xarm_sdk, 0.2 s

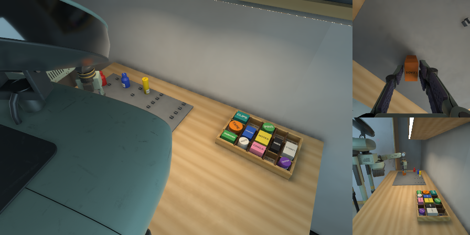R 537 299 74, 0 0 -100, 51 -86 0, 39. Base. Camera 27 -252 677, 66 24 -71, 35 -94 0
arm.set_servo_cartesian([536.8, 298.8, 74.3, -179.9, 0.0, 31.0])
arm.set_gripper_position(274)
base.move(0.0, 0.0, 0.0)

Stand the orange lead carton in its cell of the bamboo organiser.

arm.set_servo_cartesian([536.8, 298.8, 74.2, -179.9, 0.0, 31.0])
arm.set_gripper_position(136)
base.move(-0.1, 0.0, 0.0)
